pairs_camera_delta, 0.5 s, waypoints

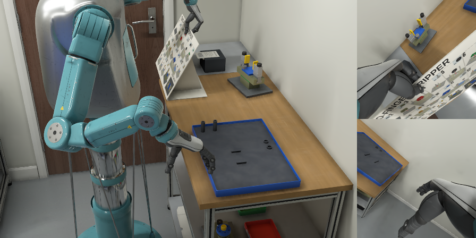R 29 139 1301, 1 85 52, 100 -4 5, 96, tips 15 -12 123, 21 106 124, 4 106 125. L 46 -412 2205, -48 79 38, -86 -33 -39, 0, tips 15 -39 124, 25 -50 125, 7 -50 125. Base. Camera 1888, -1 -85 -52

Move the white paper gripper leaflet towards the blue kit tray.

R: position x=-1 y=+0 z=+0 | L: position x=-54 y=-23 z=-27 rotation rx=+2.3 ry=+6.3 rz=-10.5 thumb thumb_x=+5 thumb_y=-35 thumb_z=-19 index index_x=-7 index_y=+19 index_z=-10 middle middle_x=-3 middle_y=+17 middle_z=-10 | base forward=+0 left=+0 turn_left=+0.0
